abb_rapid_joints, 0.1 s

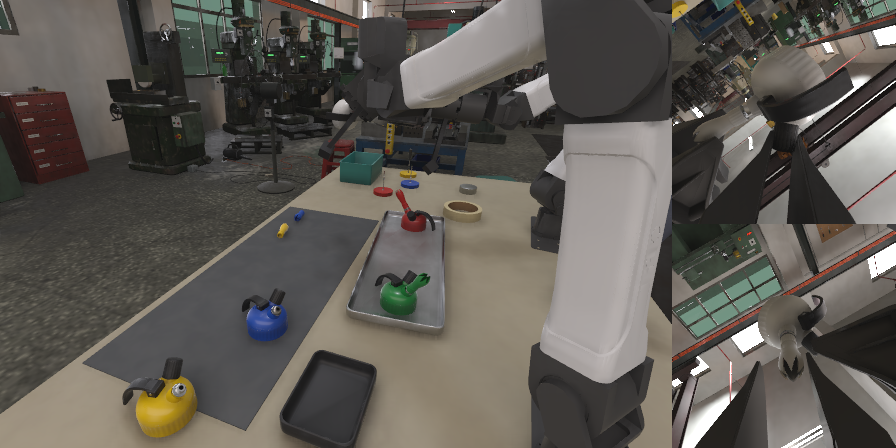R joints 27 -22 143 -38 97 13, 430 -126 259, 93 34 12, -36 90 24, 36. L joints 36 10 102 -21 59 -47, 470 -75 291, 39 -92 -2, 65 26 72, 18. Camera 178 583 363, 41 -81 -43, -89 -46 1
T_ROB_R: MoveAbsJ [26.6,-22.2,143.2,-37.8,96.8,13.0], vmax, fine, tool0;
T_ROB_R: g_MoveTo 36.0;
T_ROB_L: MoveAbsJ [36.2,10.2,101.8,-20.7,59.1,-46.6], vmax, fine, tool0;
T_ROB_L: g_MoveTo 17.6;

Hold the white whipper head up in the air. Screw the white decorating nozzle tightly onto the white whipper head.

T_ROB_R: MoveAbsJ [31.2,-21.9,142.8,-38.0,100.9,-13.0], vmax, fine, tool0;
T_ROB_L: g_MoveTo 7.6;
